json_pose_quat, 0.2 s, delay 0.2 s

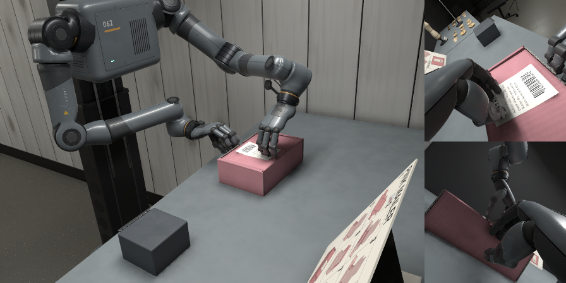R 449 81 57, 75 3 -66, 66 1 75, 26, tips 17 26 124, 25 68 125, 6 68 124, -15 69 121. L 594 77 98, -8 -2 -100, -4 100 -1, 24, tips 17 -27 124, 25 -67 125, 6 -67 125, -14 -67 121. Base. Camera 1158 -808 627, -60 68 -43, 77 63 -8
{"right": {"position": [0.449, 0.081, 0.057], "rotation": [0.284, 0.638, 0.651, 0.299], "gripper": 0.026, "thumb": [0.017, 0.026, 0.124], "index": [0.025, 0.068, 0.125], "middle": [0.006, 0.068, 0.124], "ring": [-0.015, 0.069, 0.121]}, "left": {"position": [0.594, 0.077, 0.098], "rotation": [0.041, 0.018, -0.999, 0.007], "gripper": 0.024, "thumb": [0.017, -0.027, 0.124], "index": [0.025, -0.067, 0.125], "middle": [0.006, -0.067, 0.125], "ring": [-0.014, -0.067, 0.121]}, "base": [0.000, 0.000, 0.000]}

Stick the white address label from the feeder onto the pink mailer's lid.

{"right": {"position": [0.451, 0.081, 0.056], "rotation": [0.283, 0.638, 0.651, 0.298], "ring": [-0.014, 0.069, 0.121]}, "left": {"position": [0.571, 0.077, 0.088], "rotation": [0.056, 0.018, -0.998, 0.012], "gripper": 0.031, "thumb": [0.017, -0.026, 0.124], "middle": [0.006, -0.081, 0.129]}}
